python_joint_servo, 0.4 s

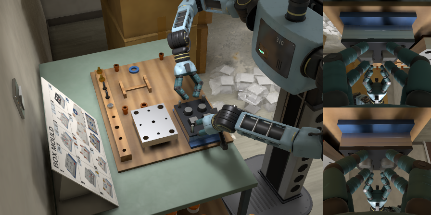R joints 59 70 -71 128 -82 54 53, 384 -109 93, 6 64 -77, -100 9 0, 27, tips 18 -22 131, 19 21 131, -19 21 131, -19 -21 131. L joints 85 58 -97 117 -69 50 42, 401 68 92, -6 -64 -77, 100 -10 0, 26, tips 19 21 131, 19 -21 131, -19 -21 131, -19 21 131. Torso joints 724. Base. Camera 872 857 1037, -26 -68 -68, -92 38 -4
right.servo_j([1.035, 1.230, -1.244, 2.231, -1.427, 0.938, 0.930])
right.gripper.move(0.027)
right.move_thumb(0.018, -0.022, 0.131)
right.move_index(0.019, 0.021, 0.131)
right.move_middle(-0.019, 0.021, 0.131)
right.move_ring(-0.019, -0.021, 0.131)
left.servo_j([1.480, 1.016, -1.697, 2.050, -1.207, 0.878, 0.730])
left.gripper.move(0.026)
left.move_thumb(0.019, 0.021, 0.131)
left.move_index(0.019, -0.021, 0.131)
left.move_middle(-0.019, -0.021, 0.131)
left.move_ring(-0.019, 0.021, 0.131)
torso.move(0.724)
base.move(0.000, 0.000, 0.000)

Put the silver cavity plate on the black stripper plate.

right.servo_j([1.168, 1.170, -1.223, 2.103, -1.306, 1.058, 0.894])
right.gripper.move(0.054)
right.move_thumb(0.018, -0.036, 0.131)
right.move_index(0.019, 0.036, 0.131)
right.move_middle(-0.019, 0.036, 0.131)
right.move_ring(-0.019, -0.036, 0.131)
left.servo_j([1.555, 0.910, -1.642, 1.891, -1.104, 0.984, 0.710])
left.gripper.move(0.054)
left.move_thumb(0.019, 0.036, 0.131)
left.move_index(0.019, -0.036, 0.131)
left.move_middle(-0.019, -0.036, 0.131)
left.move_ring(-0.019, 0.036, 0.131)
